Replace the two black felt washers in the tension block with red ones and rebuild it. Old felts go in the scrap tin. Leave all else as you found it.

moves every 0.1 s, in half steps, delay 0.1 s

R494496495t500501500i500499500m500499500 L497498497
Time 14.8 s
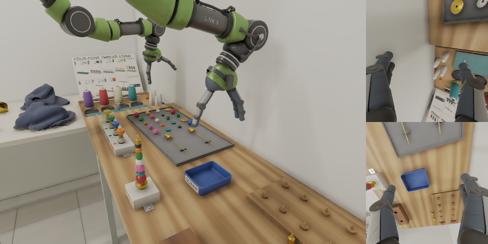C524 R526560398500600500592500540126t500425646i512574647m488574647e470474367 L472559542535588533416545468126t500575645i512426647m488426647e401497472

R492500500501496499500t500509500i500491500m500491500 L493500496
R485506511503488497500t500512500i500488500m500488500 L486502498501496499500
R474516523504476496500t500511500i500489500m500489500 L474508496500494497500
R464524535505466494500t500510499i500490499m500490499 L463510496501492496500
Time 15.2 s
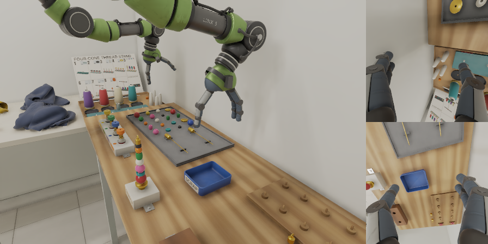C524 R525562400501600501589499545109t500436646i512562647m488562647e468476368 L470559542535588534417546467126t500575645i512426647m488426647e400498471

R457528542508460494500t500511500i500489500m500489500 L454514494500490494500
R453530544510456492500t500511500i500489500m500489500 L452514494500490494500
R451528542508454494500t500512500i500488500m500488500 L450512493501488496500
R450528538507454493500t500511500i500489500m500489500 L451512491501490496500
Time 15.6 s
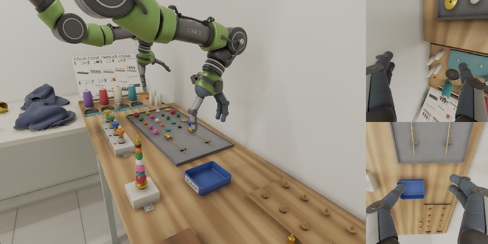C524 R517567408504600506575493566083t500449646i512549647m488549647e459485370 L462562541535587536421548462126t500575645i512426647m488426647e393504468

R447526535505454494500t500511500i500489500m500489500 L451510488501490496500
R445524531505456494500t500507500i500494500m500494500 L453510487500490497500
R442522531504454496500t500508499i500493499m500493499 L451508486500490497500
R441520527503454497500t500503500i500496500m500496500 L451508486501490496500
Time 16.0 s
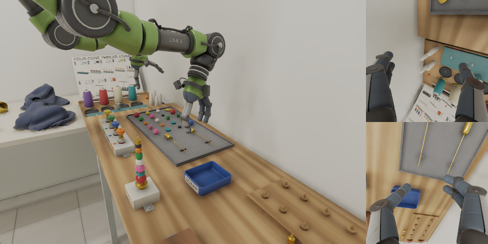C524 R508572415505599511554488584062t500460646i512539647m488539647e449494371 L454564540535586538424550457126t500575645i512426647m488426647e386508464

R437520522503454497500t500505500i500496500m500496500 L452506484500490494500
R437518519503454497500t500515497i500488498m500488498 L452504484500490494500
R436516515500454497500t500501500i500499500m500499500 L454504483501490496500
R435512512500454497500i500501500m500501500 L452502481501490496500
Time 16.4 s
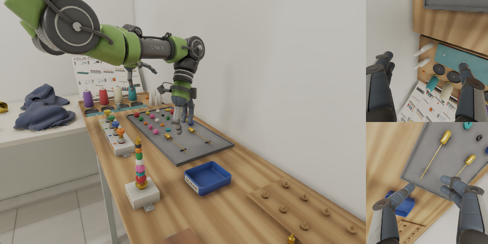C524 R498575419503599513528487595043t500470644i512531646m488531646e439501369 L446565537535585540429552453126t500575645i512426647m488426647e380512459

R432510506499454499500i500504501m500504501 L454502480501490496500
R434510502499456499500 L454500480500490497500
R432508498497456497500 L452500478500490497500
R432506495497454497500 L453498477500490497500
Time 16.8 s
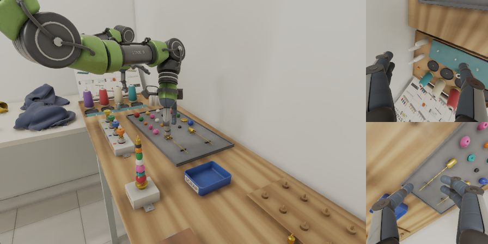C524 R486577420501599512501488599054t500464645i512535647m488535647e429507366 L438566534535584542433554449126t500575645i512426647m488426647e374516454

R433502491494454497500 L459496480501490496500
R434500487494454497500 L467496483501492496500
R434498481493456499500 L477498487
R434496478491456498500 L488498492
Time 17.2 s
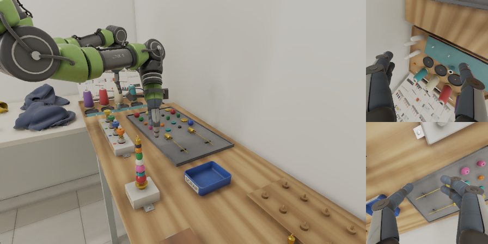C524 R474577418499600509473492596054t500464645i512535647m488535647e420513360 L431566532535583544437555446126t500575645i512426647m488426647e369518449

R435492474491456498500
R436490472490454496500
R443488470490460499500
R455490473491468498500
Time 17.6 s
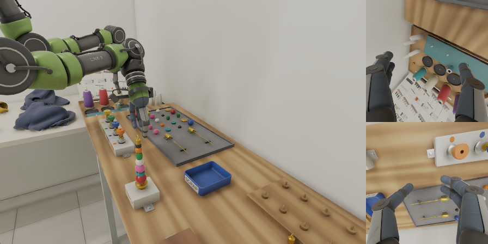C524 R464576414500600502449498586054t500464645i512535647m488535647e411517353 L431566531534583544437555446126t500575645i512426647m488426647e369518449

R471492479494480500500
hold
hold
R499498499500498500500
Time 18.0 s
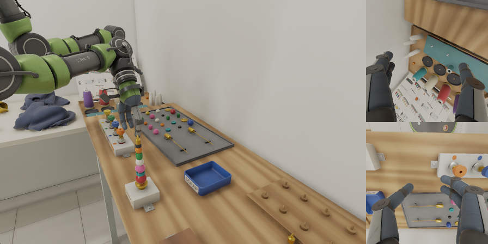C524 R460575411500600500441500581054t500464645i512535647m488535647e408518350 L431566531534583544437555446126t500575645i512426647m488426647e369518449

hold
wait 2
R498500496
L497496495
R498498496
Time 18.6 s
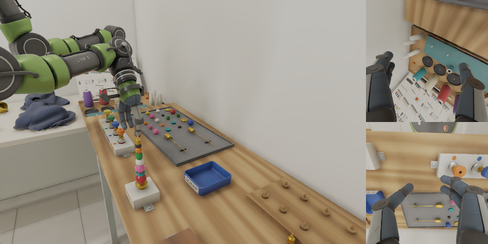C524 R460575411500600500441500580054t500464645i512535647m488535647e408518349 L431566531534583544437555446126t500575645i512426647m488426647e369518449

R498498496
hold
hold
hold
B500499503
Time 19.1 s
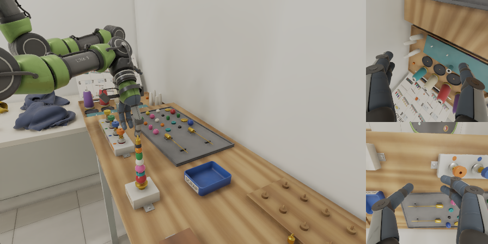C524 R460575411500600500441500580054t500464645i512535647m488535647e408518349 L431565531534583544437555446126t500575645i512426647m488426647e368518449

B500495511
B501490522
B501484535
L501496493500500500500 B502479546
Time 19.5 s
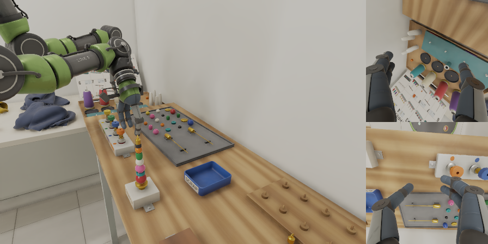C524 R459575414500600500436500577054t500464645i512535647m488535647e411518349 L423566532532583546440555442126t500575645i512426647m488426647e366518446

B502474556
B503470564
B503468571
L499498499 B504466576
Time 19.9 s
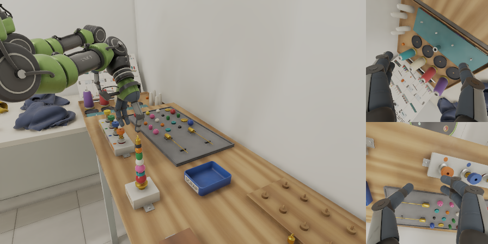C524 R456575421500600500423500564054t500464645i512535647m488535647e421518349 L399565530523583551451555432126t500575645i512426647m488426647e358518436

B505465579
B505464580
B504464579
B504465577
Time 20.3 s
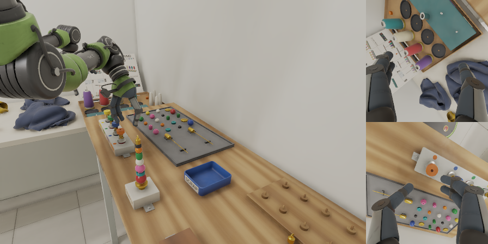C524 R450575430500600500410500544054t500464645i512535647m488535647e433518351 L370565523510583555468555423126t500575645i512426647m488426647e352518422

B504467572
B503470565
B502474557
B502479548
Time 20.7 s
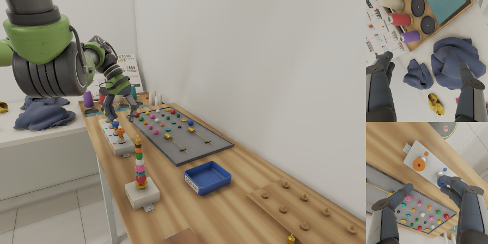C524 R444575436500600500403500526054t500464645i512535647m488535647e442518355 L347565511499583556484555418126t500575645i512426647m488426647e349518409

B502484537
B501489526
B500494514
hold
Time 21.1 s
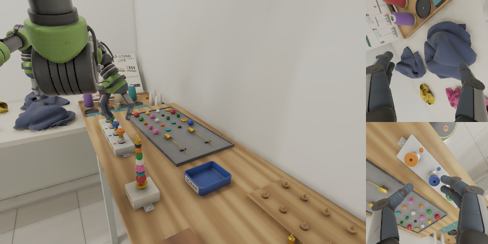C524 R441575438500600500402500518054t500464645i512535647m488535647e445518358 L338565506495583556491555417126t500575645i512426647m488426647e348518403

hold
hold
hold
hold
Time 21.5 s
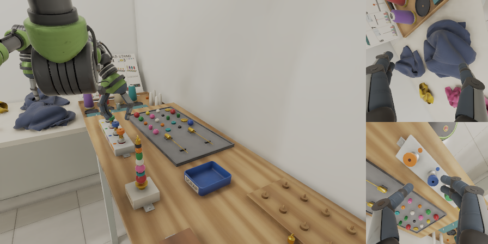C524 R441575438500600500402500518054t500464645i512535647m488535647e445518358 L337565506495583556491555417126t500575645i512426647m488426647e348518403

R501500499t500501500i500499500m500499500
R493504502t500509500i500491500m500491500
R485510505t500512500i500488500m500488500
R483522507t500512500i500488500m500488500
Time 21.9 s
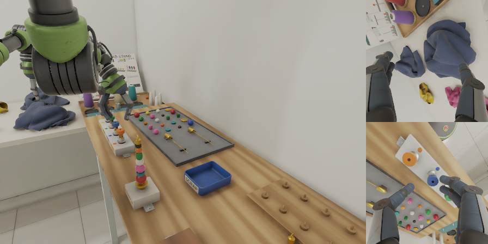C524 R440576439500600500402500518041t500470646i512528647m488528647e445518359 L338565506495583556491555417126t500575645i512426647m488426647e348518403

R486532506t500512500i500489500m500489500
R492536503t500507498i500494499m500494499
R496530499t500503500i500497500m500497500
R500518497t500506498i500496499m500496499
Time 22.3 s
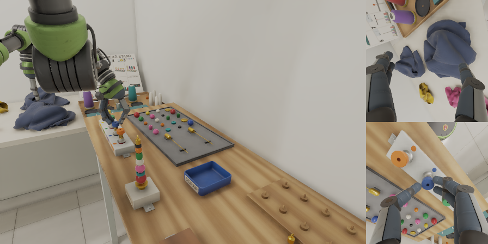C524 R438581440500600499402500518022t500480645i512519646m488519646e444517361 L338565506495583556491555417126t500575645i512426647m488426647e348518403

Rt500513496i500491497m500491497
Rt500520492i500486495m500486495
R500502497t500517493
Rt500516494i500488496m500488496
R500500497500492500500t500515494m500489496
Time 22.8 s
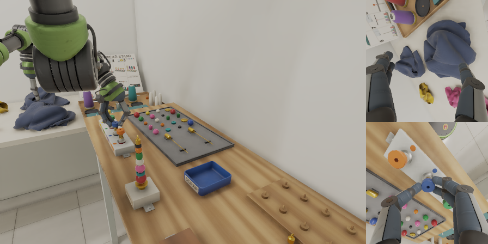C524 R438582440500600500402500518018t500482644i512518646m488517646e444517360 L338565506495583556491555417126t500575645i512426647m488426647e348518403

R500502497500456500500t500514495m500490497
R499502499500414500500i500489497
R499502499501384501500
R500500497501380501500t500513495m500491497
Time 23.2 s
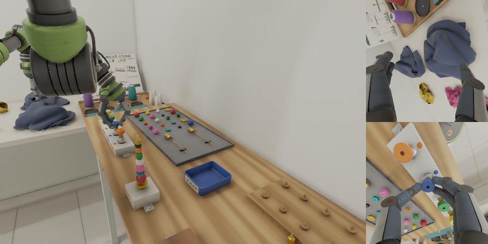C524 R438582440500600499402499479019t500482645i512518646m488517646e446519354 L338565506495583556491555417126t500575645i512426647m488426647e348518403

R500500497501412499500i500490497
hold
R500502497501484499500m500492497
hold
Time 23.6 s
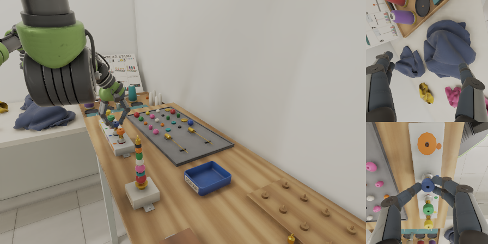C524 R438582440500600499417500444019t500482644i512518646m488517646e448520348 L338565506495583556491555417126t500575645i512426647m488426647e348518403

hold
Rt500509497i500493498m500494498
R497502495t500503499i500498499m500498499
R495502493t500499500i500501500m500501500
R492502490t500498500i500502500m500502500
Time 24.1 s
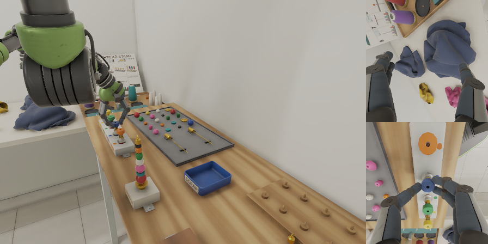C524 R437582440500600500418500443020t500481645i512518646m488517646e448520348 L338565506495583556491555417126t500575645i512426647m488426647e348518403

R491500489501502501500t500498500i500504500m500504500
R491500489t500498499i500505500m500505500
R491500489t500490500i500512501m500512501
R489500488t500490500m500511501
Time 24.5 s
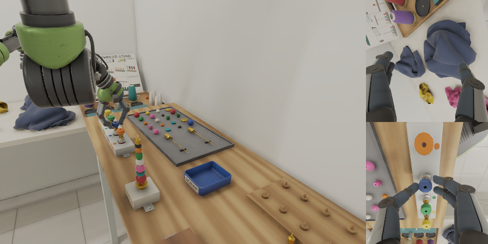C524 R436582439500600501417500444031t500474645i512522646m488521646e448520347 L338565506495583556491555417126t500575645i512426647m488426647e348518403

R489500488t500490500
R490498493500502500500
R480498504m500502500
R468498512
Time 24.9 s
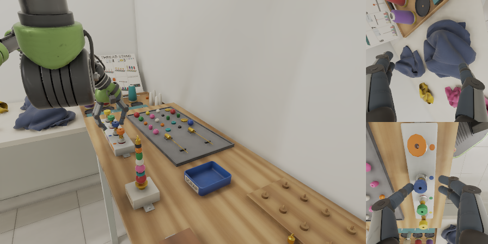C524 R434583438500600500417500444051t500463645i512531647m488531647e447520347 L338565506495583556491555417126t500575645i512426647m488426647e348518403

R458498505t500501500
R456498492t500503500
R463498472t500505500
R476500457t500507500
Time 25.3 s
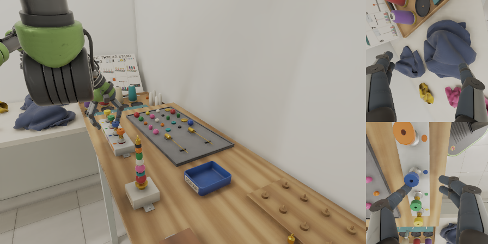C524 R427582439500600501417500444055t500460645i512531647m488532646e446520349 L338566506495583556491555417126t500575645i512426647m488426647e348518403

R496500448t500507500
R518500447t500506500
R538500461
R548500479
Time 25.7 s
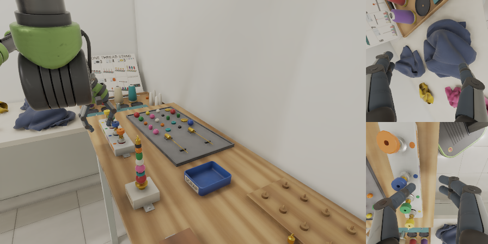C524 R426582431500600501417500444045t500470645i512531647m488532646e448520342 L337565506495583556491555417126t500575645i512426647m488426647e348518403

R547500505t500498501
R541500523t500496501
R523500540t500496501
R505498548t500495501
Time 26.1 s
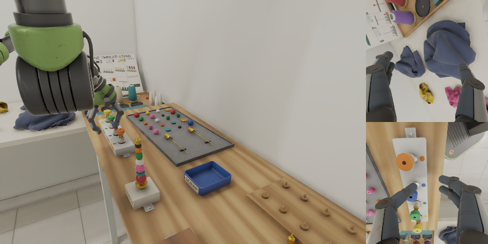C524 R434583432500600500417500445044t500470645i512531647m488532646e449520342 L338565506495583556491555417126t500575645i512426647m488426647e348518403

R481496545t500496500
R464498535
R453498514
R452498494t500504499
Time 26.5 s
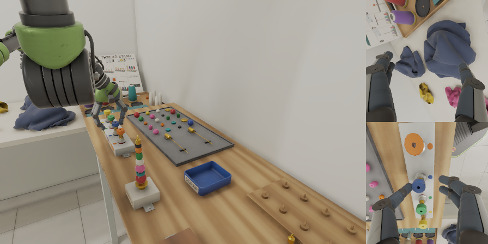C524 R432582439500600500417500445053t500462646i512531647m488532646e446520349 L338565506495583556491555417126t500575645i512426647m488426647e348518403

R460498472t500506499
R475498456t500507499
R496500448t500506499
R518500447t500504500
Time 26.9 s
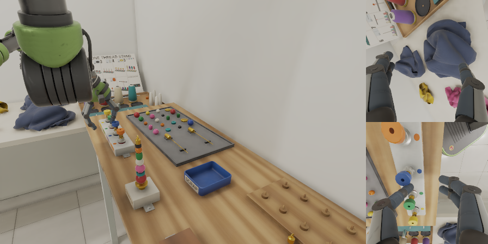C524 R425582436500600501417500444047t500468645i512531647m488532646e447520346 L337566506495583556491555417126t500575645i512426647m488426647e348518403

R536500463
R547500480t500498501
R546500506t500497501
R538500523t500495501
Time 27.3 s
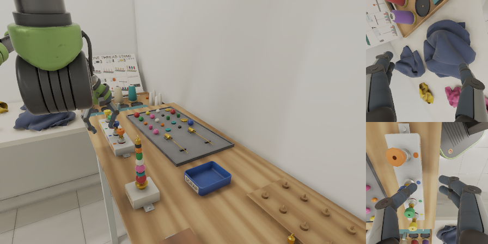C524 R431582430500600500417500445043t500472645i512531647m488532646e449521340 L338565505495583556491555417126t500575645i512426647m488426647e348518403

R522498538t500494501
R507498544t500494500
R496498537t500495500
hold
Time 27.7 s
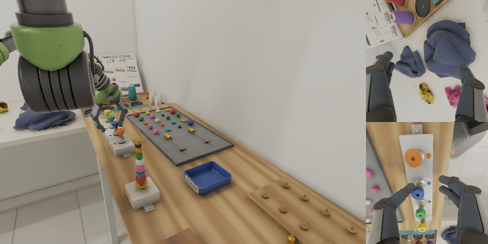C524 R435582436500600500416500445050t500464646i512531647m488532646e448520345 L338565506495583556491555417126t500575645i512426647m488426647e348518403

R496498504
Rt500501500
Rt500502500
R499498499t500503500
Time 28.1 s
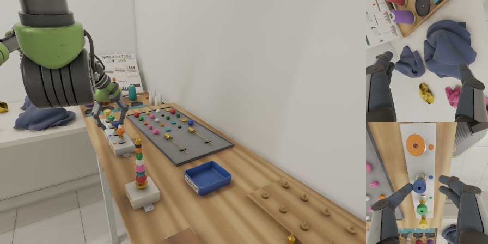C524 R434582438500600500417500445051t500463646i512531647m488532646e448520346 L337565506495583556491555417126t500575645i512426647m488426647e348518403

R486498506t500504500
R470498513
R456498507t500505499
R453500493t500506499
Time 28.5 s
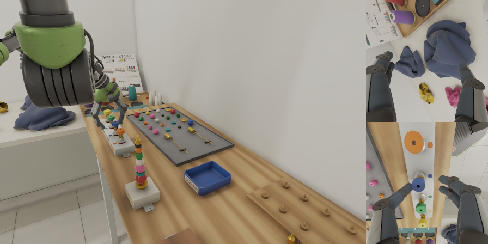C524 R432582439500600500417500445052t500462646i512531647m488532646e446520349 L338565506495583556491555417126t500575645i512426647m488426647e348518403

R460500472t500507499
R475500456t500508499
R496498448
R519498449t500502500
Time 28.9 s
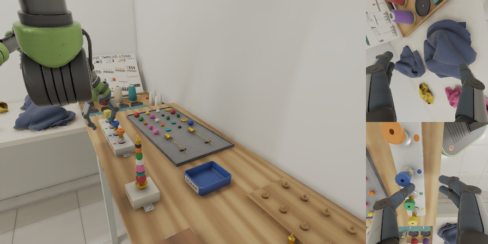C524 R425582436500600501417500444045t500470645i512531647m488532646e447520346 L337566506495583556491555417126t500575645i512426647m488426647e348518403

R535500464t500499500
R544500483t500498500
R543500506t500497500
R538500523t500495501
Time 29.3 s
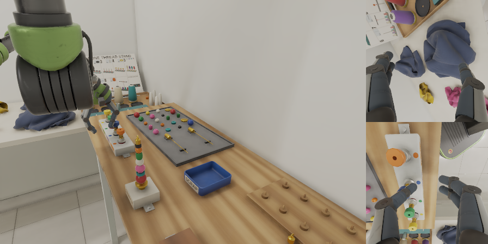C524 R431582430500600500417500445043t500472645i512531647m488532646e449521340 L338565506495583556491555417126t500575645i512426647m488426647e348518403

R523498540t500494501
R505498548t500493501
R481496548t500495501
R464498537
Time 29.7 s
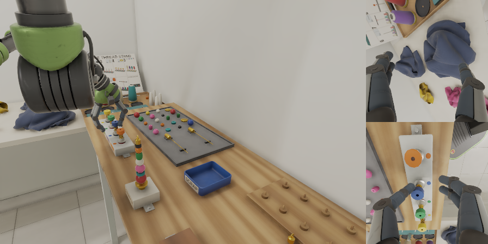C524 R435582436500600500416500445051t500464646i512531647m488532646e448520346 L338565505495583556491555417126t500575645i512426647m488426647e348518403

R453498514500498500500t500502500
R452498494t500504500
R462498471t500505500
R476498457t500506499
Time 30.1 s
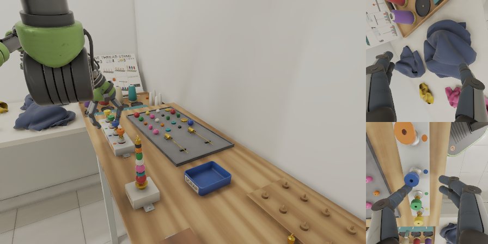C524 R427582439500600500417500444053t500462646i512531647m488532646e446520349 L337566506495583556491555417126t500575645i512426647m488426647e348518403

R499500448t500506499
R520500448t500504499
R536500463t500501500
R547502480t500498500
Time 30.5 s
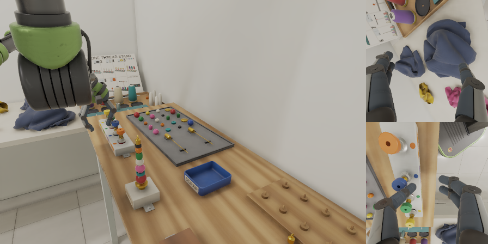C524 R426582431500600500417500444044t500471645i512531647m488532646e448520342 L337565505495583556491555417126t500575645i512426647m488426647e348518403

R547500505
R541500523t500495501
R523498540t500494501
R507498546t500494501
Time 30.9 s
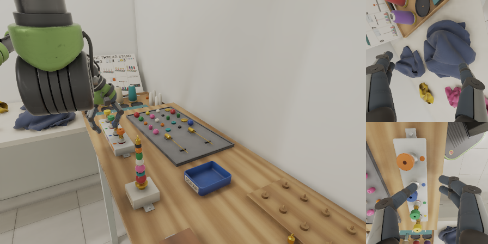C524 R434582432500600500417500445044t500471645i512531647m488532646e449520342 L338565506495583556491555417126t500575645i512426647m488426647e348518403

R496498537t500495501
R493498520
R496498504t500501500
Rt500502500
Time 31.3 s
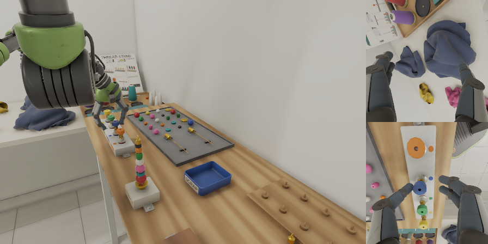C524 R434582438500600500417500445051t500463646i512531647m488532646e448520346 L338566506495583556491555417126t500575645i512426647m488426647e348518403

Rt500503500
R499498499t500504500
R486498506
R477498514t500505499
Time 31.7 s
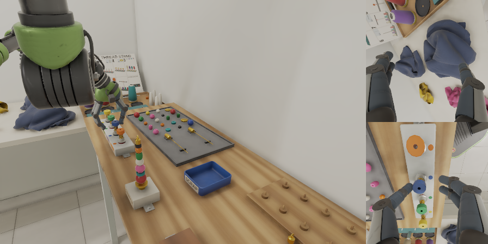C524 R434582438500600500417500444051t500464646i512531647m488532646e447520347 L338565506495583556491555417126t500575645i512426647m488426647e348518403

R501498514
R533500505t500507499
R541500499
R528500496t500501500
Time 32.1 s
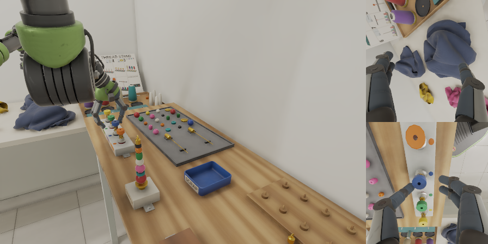C524 R435582440500600500417500444046t500468645i512531647m488532646e448520348 L337566506495583556491555417126t500575645i512426647m488426647e348518403

Rt500498500
R503500497
hold
hold
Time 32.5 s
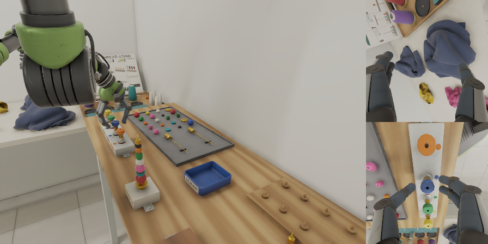C524 R438582440500600500417500444047t500468645i512531647m488532646e448520347 L338565506495583556491555417126t500575645i512426647m488426647e348518403

hold
R501500496500534500500t500505500i500494500m500495500
R501500496500568500500
R501498499500592500500t500505500i500494500m500495500
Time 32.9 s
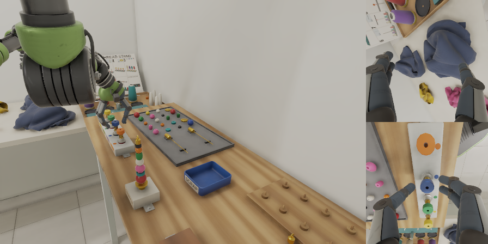C524 R437582440499600500412500453043t500469645i512529647m488530647e447520350 L338565506495583556491555417126t500575645i512426647m488426647e348518403

R501498499500598500500t500505500i500495500m500495500
R501498499500600500500t500505500m500495500
R501498496499594499500t500506499i500495499m500496499
R501498496499566499500t500502500i500499500m500498500
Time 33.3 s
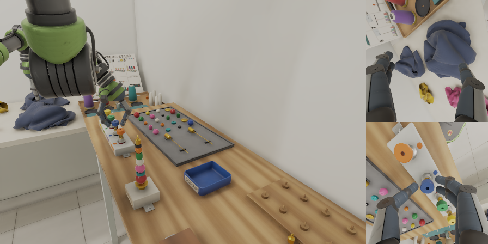C524 R437582440499600501400499510031t500475645i512523647m488524646e444517360 L338565506495583556491555417126t500575645i512426647m488426647e348518403

R501498496497534500500
hold
R501498499500502500500
hold
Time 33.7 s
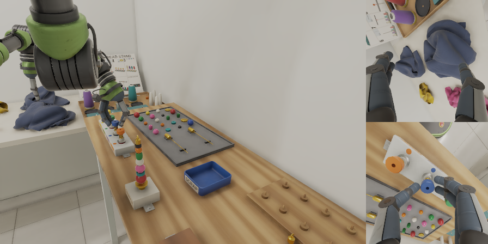C524 R437582439500600500405500532029t500477645i512522647m488523646e444517362 L338565506495583556491555417126t500575645i512426647m488426647e348518403

hold
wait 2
Rt500504500i500495500m500495500
hold
Rt500505500
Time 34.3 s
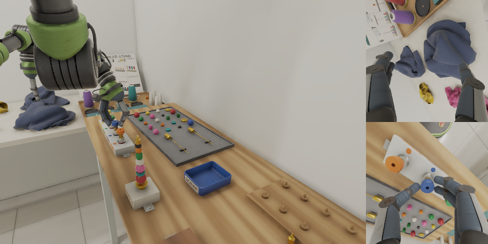C524 R438582440500600500405500531024t500479645i512519647m488520646e444517362 L338565506495583556491555417126t500575645i512426647m488426647e348518403

Rt500502499i500498499m500499499
Rt500506498i500496498m500497499
Rt500509496i500493497m500494498
R500498497m500494498
R500496497t500510497i500493498m500494498
R500494497501478501500t500511496i500491497m500492497
R500496497501438501500t500512496m500491497
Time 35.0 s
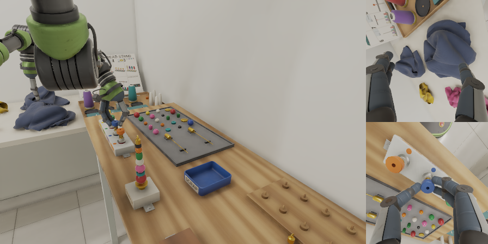C524 R438582440500600500404500529020t500481645i512517646m488518646e444517362 L338565506495583556491555417126t500575645i512426647m488426647e348518403

R500496497501402501500t500514495i500490497m500490497
R499496499500382500500t500515494i500489496m500489496
R499496499501376499500
R499496499501376499500t500514495i500490497m500491497
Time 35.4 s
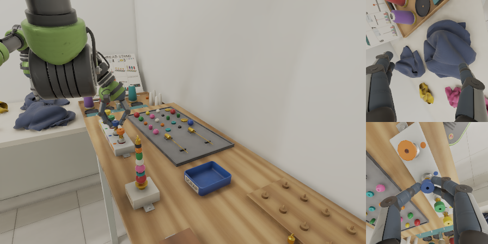C524 R438582440499600499406499467019t500481645i512516646m488517646e446519352 L338565506495583556491555417126t500575645i512426647m488426647e348518403

R499496499503376500500
R499496499501376501500
R499496499501376501500t500513495i500492497
R499496499503378500500
